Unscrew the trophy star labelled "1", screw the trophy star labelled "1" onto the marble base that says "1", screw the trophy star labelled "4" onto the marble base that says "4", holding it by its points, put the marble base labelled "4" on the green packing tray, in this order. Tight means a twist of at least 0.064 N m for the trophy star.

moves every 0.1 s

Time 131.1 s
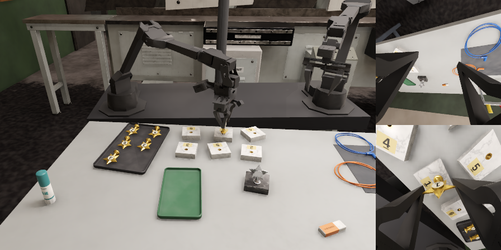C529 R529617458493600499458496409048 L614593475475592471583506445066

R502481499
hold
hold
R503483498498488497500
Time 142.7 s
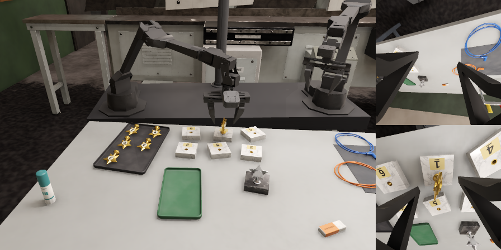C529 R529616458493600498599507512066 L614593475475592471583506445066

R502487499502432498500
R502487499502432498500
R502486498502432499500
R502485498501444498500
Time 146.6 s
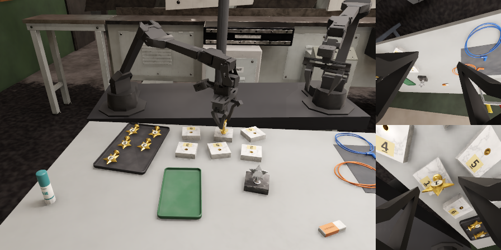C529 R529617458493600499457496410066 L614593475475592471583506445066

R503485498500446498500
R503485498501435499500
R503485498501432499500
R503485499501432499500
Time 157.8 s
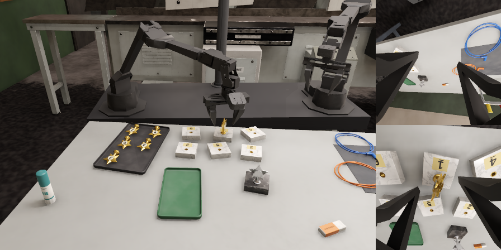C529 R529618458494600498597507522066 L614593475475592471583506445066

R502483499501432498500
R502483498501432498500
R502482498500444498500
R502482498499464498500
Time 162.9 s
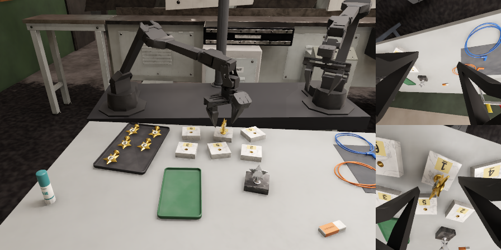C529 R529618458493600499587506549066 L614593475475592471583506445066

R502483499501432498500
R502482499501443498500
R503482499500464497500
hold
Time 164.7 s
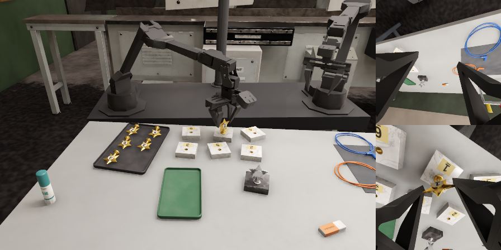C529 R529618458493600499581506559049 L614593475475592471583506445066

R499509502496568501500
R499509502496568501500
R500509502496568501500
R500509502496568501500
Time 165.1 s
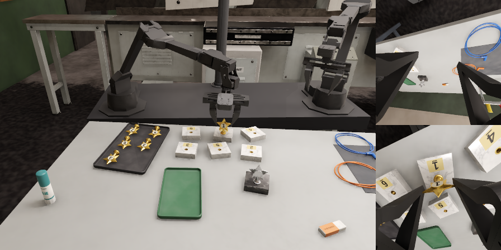C529 R529618458493600499596506474049 L614593475475592471583506445066

R500509502496568501500
R500509502496568501500
R500508502496567501500
R500508502496568501500
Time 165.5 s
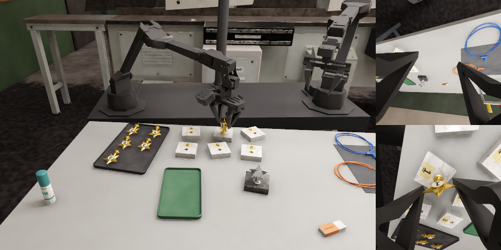C529 R528618458493600499550503413049 L614593475475592471583506445066

R500508502496568501500
R500508502496568501500
R500508501496568501500
R501501500496556500500
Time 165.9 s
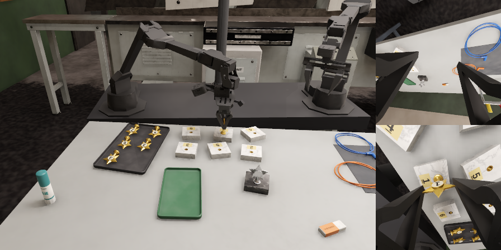C529 R528618458493600500475498403049 L614593475475592471583506445066

R502488497496536498500
R503481495496516497518
R503480495
hold
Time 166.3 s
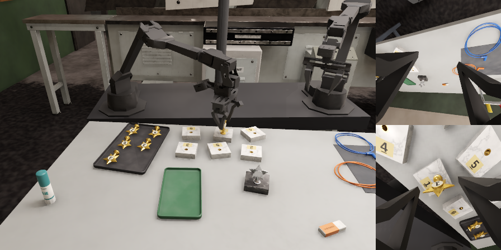C529 R529617458493600499455496411066 L614593475475592471583506445066

hold
R503485497498488497500
R503485498500467498500
R503485498501447498500
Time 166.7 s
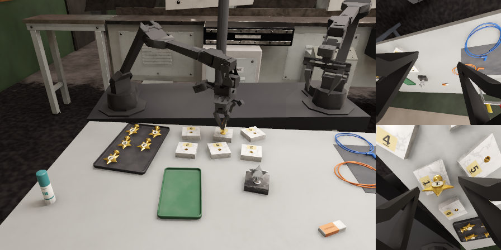C529 R529617458493600499474497404066 L614593475475592471583506445066

R503485499501436499500
R503485499501432499500
R503485499501432499500
R503485500502431499500
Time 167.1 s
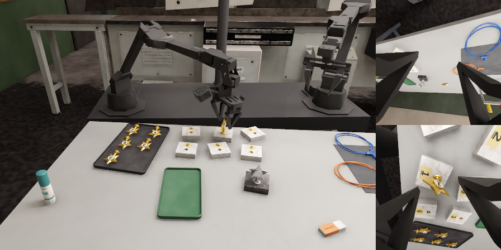C529 R529616458493600498548502412066 L614593475475592471583506445066

R503485500502432499500
R503485500502431499500
R503485500502432498500
R503485500502431498500
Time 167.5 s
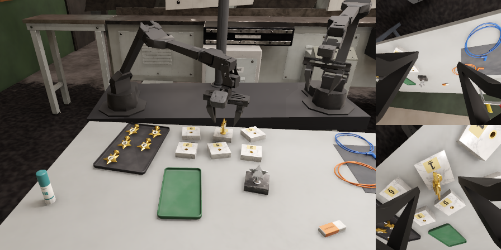C529 R529616458493600498596506472066 L614593475475592471583506445066

R502486500502432498500
R502486500501432499500
R501485500501432498500
R502484499501432498500
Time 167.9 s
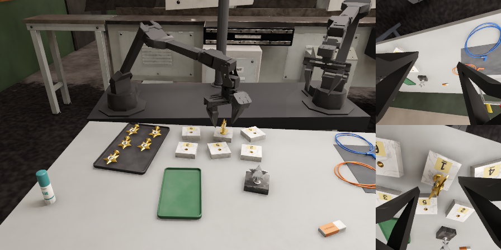C529 R529618458493600499587507548066 L614593475475592471583506445066

R502482499501432498500
R503481499501443498500
R503481499500464497500
hold
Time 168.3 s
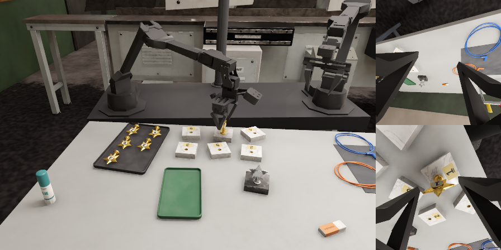C529 R529618458493600499546504589066 L614593475475592471583506445066

hold
hold
hold
R503481498497500496460
R503481498497500496460
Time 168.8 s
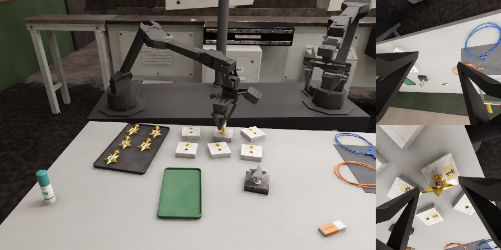C529 R529618458493600499544504590061 L614593475475592471583506445066

R503481498497500496460
R503481498498500496490
R501488499499500498490
R499501500500500500490
R498507501500512501500
R498508501499534501500
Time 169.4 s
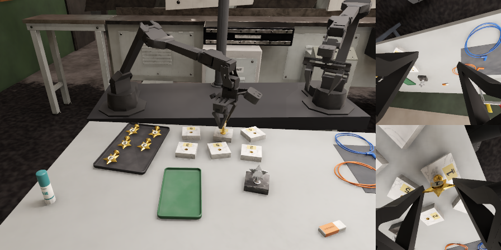C529 R529618458493600499546504588049 L614593475475592471583506445066

R499508501497554501500
R499508501496565501500
R499508502496567501500
R499508502496567501500
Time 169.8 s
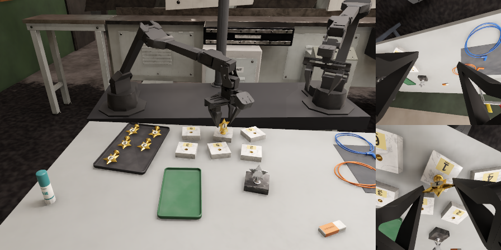C529 R529618458493600499591506541049 L614593475475592471583506445066

R499508502496568501500
R500508502496568501500
R500508502496568501500
R501508503496568501500
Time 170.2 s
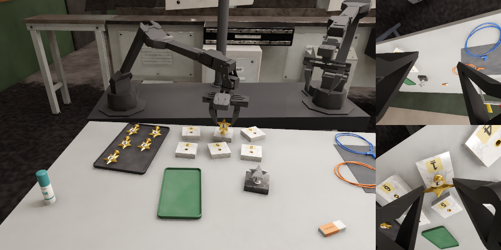C529 R529618458493600499593506464049 L614593475475592471583506445066

R501508503496568501500
R500508503496567501500
R500508503496567501500
R500508503496567501500
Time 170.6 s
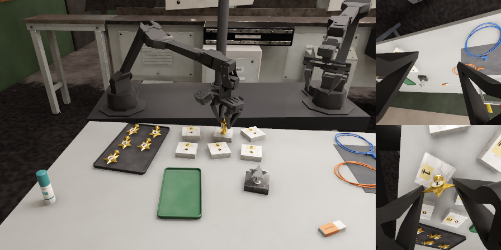C529 R528618458493600499541502409049 L614593475475592471583506445066

R500507503496568501500
R500507503496568501500
R501500501496556500500
R503487499496535498500
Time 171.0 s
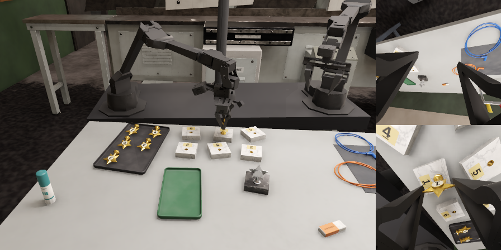C529 R528618458493600500467497406049 L614593475475592471583506445066

R503481498496516497517
R503480497
hold
R504481498
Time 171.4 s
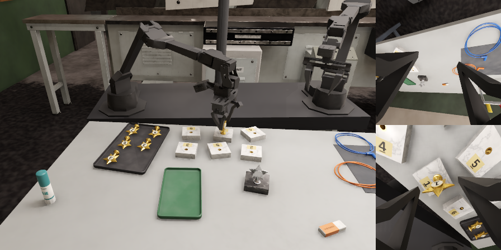C529 R528617458493600499454496411066 L614593475475592471583506445066

R504482498498488497500
R504482498499466498500
R504482498501446498500
R504483499501435499500
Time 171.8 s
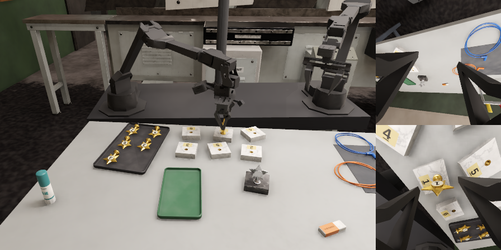C529 R529617458493600499473497404066 L614593475475592471583506445066

R504484499502432499500
R504485499502431499500
R504486499502431499500
R503486499502432499500
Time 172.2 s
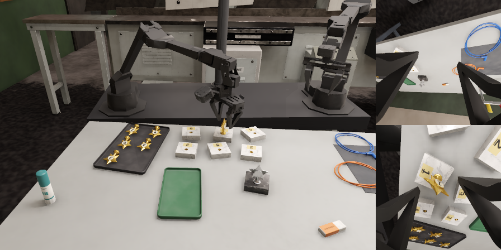C529 R529616458493600498557503418066 L614593475474592471583506445066

R503486499502432499500
R503486499502432498500
R503486499502431498500
R503486499502432498500
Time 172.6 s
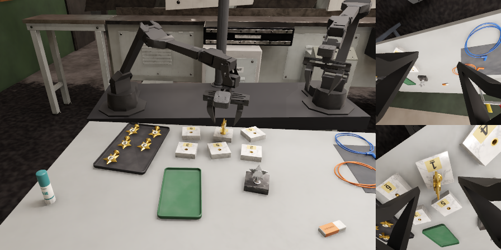C529 R529616458493600498598506482066 L614593475474592471583506445066

R502486499502432499500
R502486499502432499500
R502486499502432499500
R502487499502432499500
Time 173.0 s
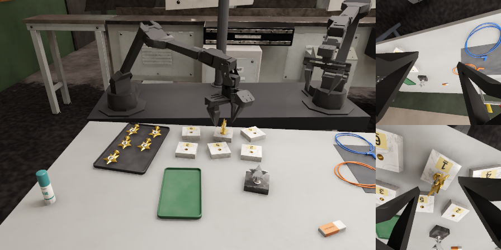C529 R529616458493600498582506557066 L614593475474592471583506445066

R502487500501443498500
R502487500500464498500
hold
hold
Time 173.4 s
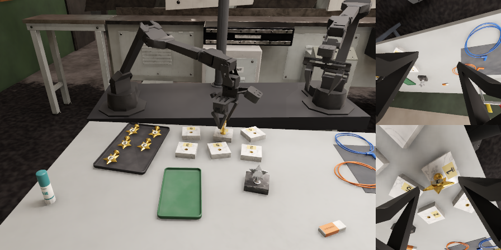C529 R529617458494600499546504589066 L614593475474592471583506445066

hold
hold
R502485499498499497460
R502485499498499497460
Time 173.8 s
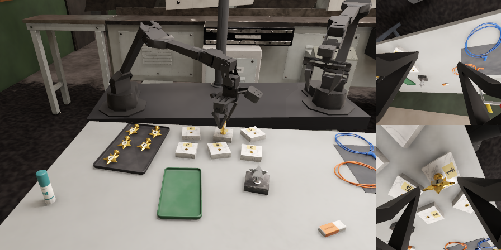C529 R529617458494600499544504590050 L614593475474592471583506445066

R502485499498499497460
R502485499498500497490
R501492500499500498490
R500503502501500500490
R499508502501512501500
R499509502499534501500
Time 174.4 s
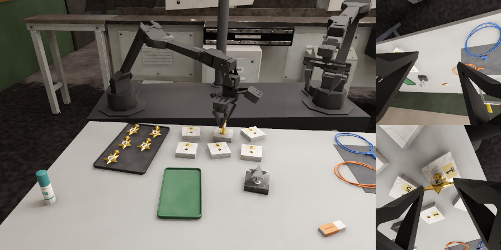C529 R529617458494600499550505587050 L614593475474592471583506445066

R499509502498554501500
R500509502497565500500
R500509503496567500500
R500509503496568500500
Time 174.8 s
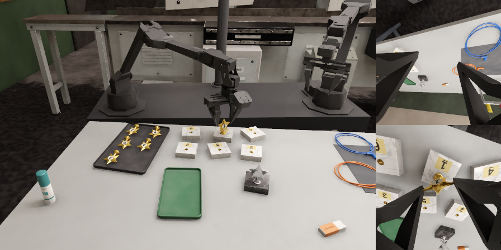C529 R529617458493600498591507541050 L614593475474592471583506445066

R500509503496567501500
R500509504496567501500
R500509504496567500500
R501509504496568500500
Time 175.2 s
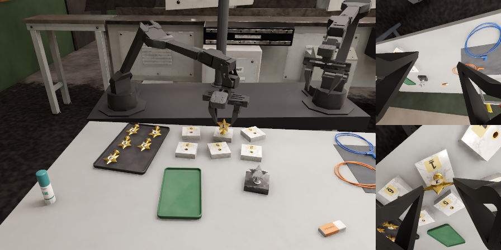C529 R528617458493600498593506465050 L614593475474592471583506445066

R501509504496568500500
R501508503496567500500
R501508503496567500500
R501508503496567500500
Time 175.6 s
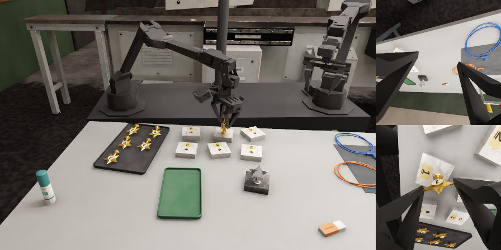C529 R528617458493600498541502409050 L614593475474592471583506445066

R501508503496568500500
R502508502496568501500
R503502501497556500500
R505492499497535498500
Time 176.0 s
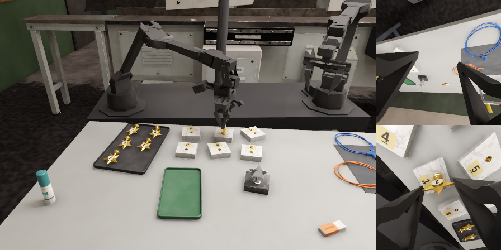C529 R528617458492600499467497406050 L614593475474592471583506445066

R505487497497516497516
R505486497497505496500
hold
hold
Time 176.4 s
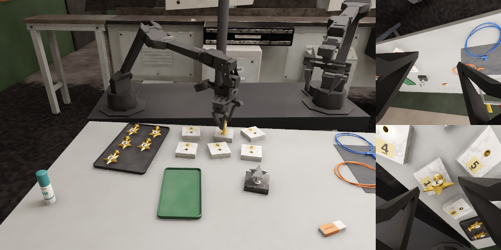C529 R529617458493600499455496411066 L614593475474592471583506445066

R503487498498488498500
R503487499500466498500
R502487499501446499500
R502487499502435499500
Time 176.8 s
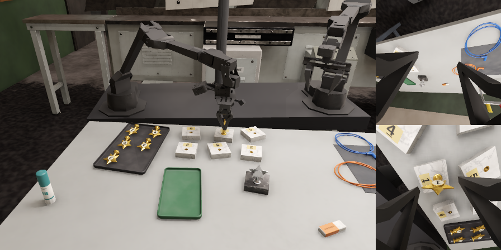C529 R529617458493600499492498400066 L614593475474592471583506445066

R502487499502432499500
R502487500502431499500
R502487500502431499500
R502487500502431499500
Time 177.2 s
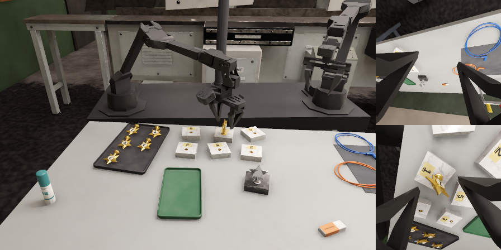C529 R529617458493600499557503418066 L614593475474592471583506445066

R502486500502431499500
R502486500502431499500
R503486500502432498500
R503486501502432498500
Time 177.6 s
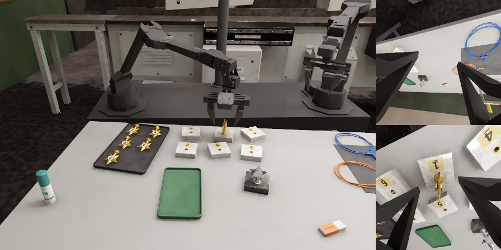C529 R529617458493600499599507493066 L614593475474592471583506445066

R503485500502432498500
R503485500501431498500
R502484499501431498500
R502484500501431498500
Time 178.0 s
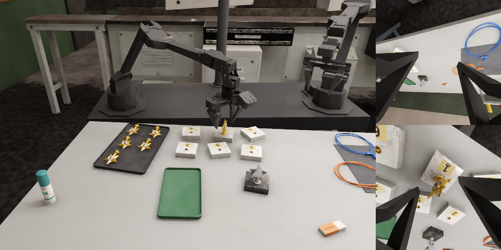C529 R529618458493600499581506558066 L614593475474592471583506445066

R502482500501443498500
R502482499500464497500
hold
R502481499498495497500
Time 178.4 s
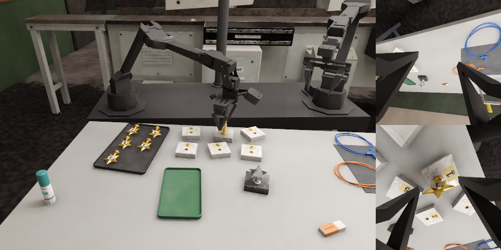C529 R529618458493600499543504590066 L614593475474592471583506445066

hold
hold
R502481499497500497460
R503481499497500497460
R503481499498500496460
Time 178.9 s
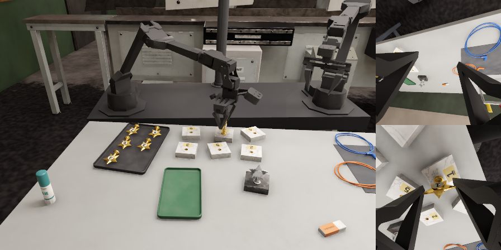C529 R529618458493600499543504590049 L614593475474592471583506445066

R503481499498500496490
R502488500499500498490
R500501502500500500490
R499507503500512501500
R499508503499534501500
R499508503497554501500
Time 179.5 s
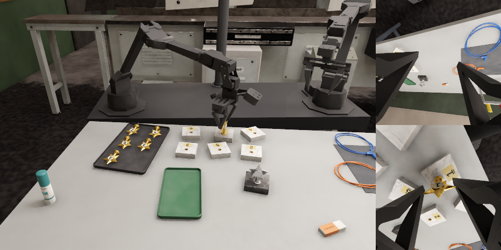C529 R529618458493600499549504587049 L614593475474592471583506445066

R499508503496564501500
R499508502496568501500
R499508502496568501500
R498508502496568501500
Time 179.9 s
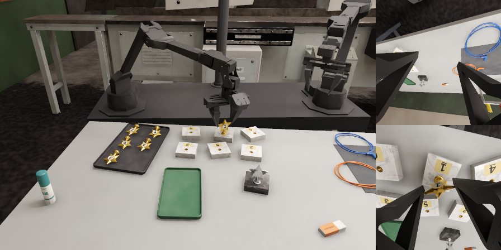C529 R529618458494600499597506524049 L614593475474592471583506445066

R498508502496568502500
R498508501496569502500
R498509501496569502500
R498509501496568502500
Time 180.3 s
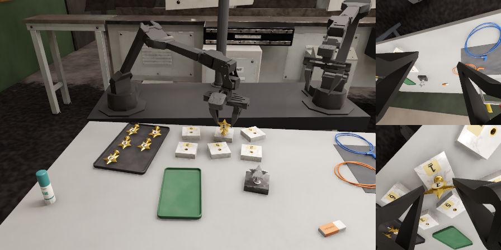C529 R529618458494600499590505456049 L614593475474592471583506445066

R498509501496568502500
R498508501496568502500
R498508501496568502500
R498508501496568502500
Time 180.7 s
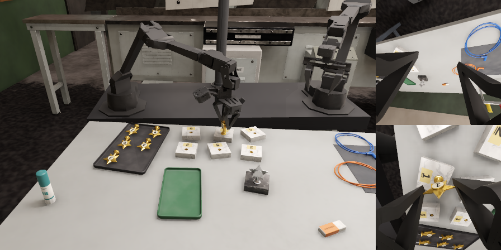C529 R529618458494600499523501403049 L614593475474592471583506445066

R498508502496569502500
R499501501497557501500
R500489500497536500500
R501483499498516499517
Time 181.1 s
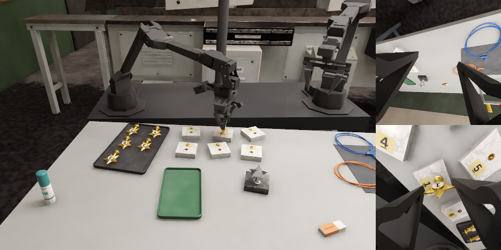C529 R529618458493600499462497408049 L614593475474592471583506445066

hold
hold
R502486498
R502486498498488498500
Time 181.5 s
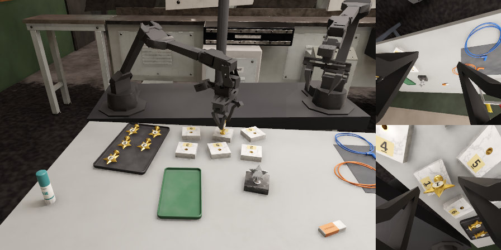C529 R529617458492600500455496411066 L614593475474592471583506445066

R502486498500466498500
R503486498501446498500
R503486499502435498500
R503486499502433498500
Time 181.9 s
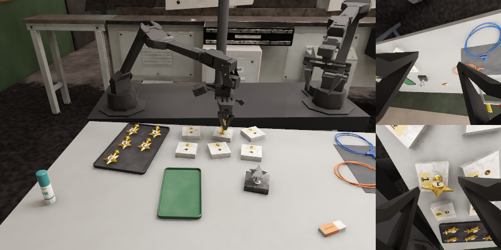C529 R529617458492600499492499400066 L614593475474592471583506445066

R503486499502432498500
R502486499502432498500
R502485499502431499500
R502485500502432499500
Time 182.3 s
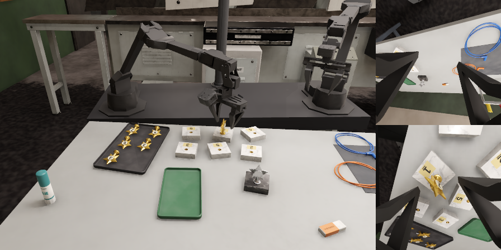C529 R529617458492600499564504424066 L614593475474592471583506445066

R502484500502432499500
R502484500503432498500
R502484500503431498500
R502485500503431498500
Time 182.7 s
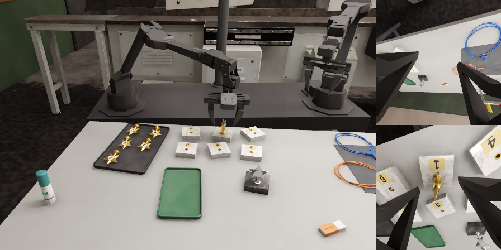C529 R529617458492600499600508502066 L614593475474592471583506445066

R502485499502432498500
R502485499502432498500
R502484499502432498500
R502484499502444498500
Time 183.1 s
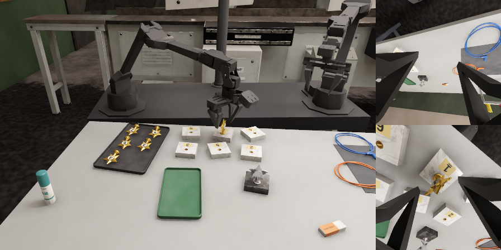C529 R529618458493600499569506572066 L614593475474592471583506445066

R502484499500465498500
R502484499499484497500
hold
hold
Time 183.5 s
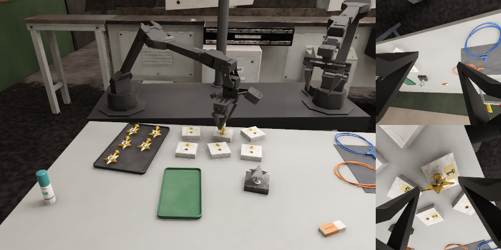C529 R529618458493600499544504590066 L614593475474592471583506445066

hold
R502484499498500497460
R502484499498500497460
R502484499498500497460
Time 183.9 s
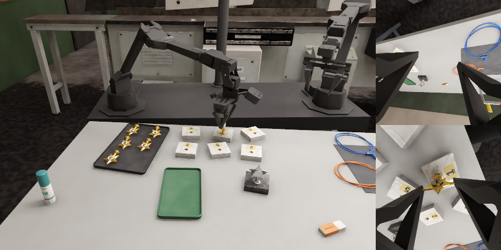C529 R529618458493600499544504590050 L614593475474592471583506445066

R502484499498500497490
R501490500499500498490
R499502502501500500490
R498508503500512501500
R498509503499534501500
R498510503497554501500
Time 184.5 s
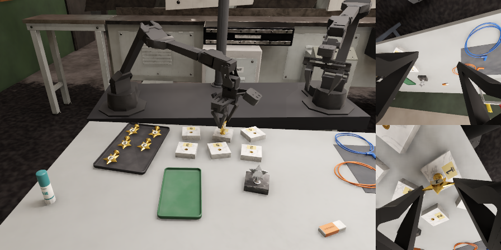C529 R529618458493600499555505584050 L614593475474592471583506445066

R498510504496565501500
R499509504496567501500
R500509504496568501500
R500509504496568501500
